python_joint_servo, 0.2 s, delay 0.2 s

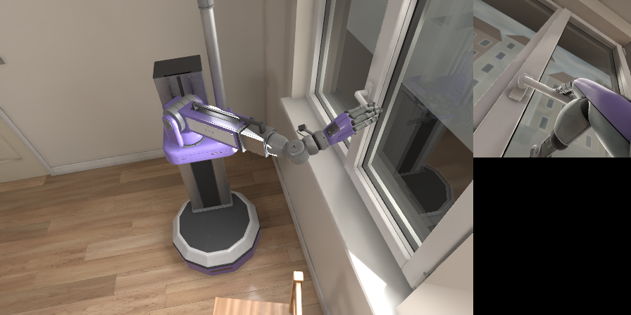R joints -43 97 78 113 -50 -87, 422 595 1323, -17 95 -24, 14 27 95, 93, tips 15 -10 122, 22 110 116, 4 110 121, -12 117 114, -29 102 98. Torso joints 691. Camera 1080 145 1944, -69 4 -72, 15 98 -9
arm.servo_j([-0.748, 1.701, 0.078, 1.967, -0.879, -1.527])
arm.gripper.move(0.093)
arm.move_thumb(0.015, -0.010, 0.122)
arm.move_index(0.022, 0.110, 0.116)
arm.move_middle(0.004, 0.110, 0.121)
arm.move_ring(-0.012, 0.117, 0.114)
arm.move_little(-0.029, 0.102, 0.098)
torso.move(0.691)

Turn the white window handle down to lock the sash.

arm.servo_j([-0.828, 1.675, 0.041, 1.977, -0.626, -1.328])
arm.gripper.move(0.091)
arm.move_index(0.021, 0.099, 0.121)
arm.move_middle(0.004, 0.101, 0.124)
arm.move_ring(-0.013, 0.101, 0.121)
arm.move_little(-0.028, 0.101, 0.098)
torso.move(0.689)
